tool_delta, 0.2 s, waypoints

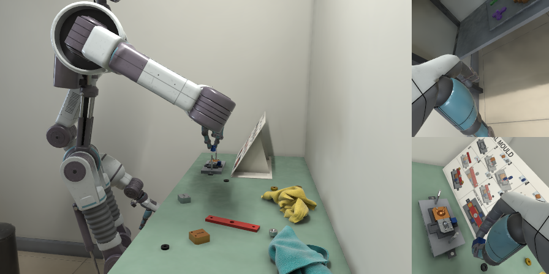R 35 348 1575, 1 100 0, 86 0 52, 4, tips 22 40 153, 25 72 155, 8 56 79. L -273 836 1729, -9 99 14, -98 -6 -19, 119, tips 22 14 152, 30 -130 154, 6 -130 154. Camera 1281, 0 20 98, 100 0 0

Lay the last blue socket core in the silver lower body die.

R558516491499502472496t503517495i502485495m500500500 L500500500500500500500t500500500
